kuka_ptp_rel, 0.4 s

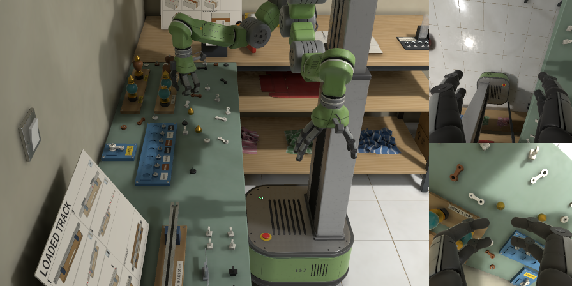R joints -29 4 34 74 122 145 29, 464 15 99, -1 0 -100, -53 85 1, 33, tips 18 -24 131, 18 24 131, -18 25 131, -18 -24 130. L joints 94 -31 92 56 111 158 -159, 54 566 209, 0 0 -100, 100 7 0, 126, tips 18 74 147, 18 -74 147, -18 -74 147, -18 74 147. Torso joints 747. Base. Camera 348 1728 1016, 0 -83 -56, -100 0 -1

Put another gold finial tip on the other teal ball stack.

R: PTP_REL {A1 -5.41, A2 0.17, A3 0.92, A4 -3.58, A5 3.38, A6 -4.73, A7 -20.52}
R: GRIP(32.6)
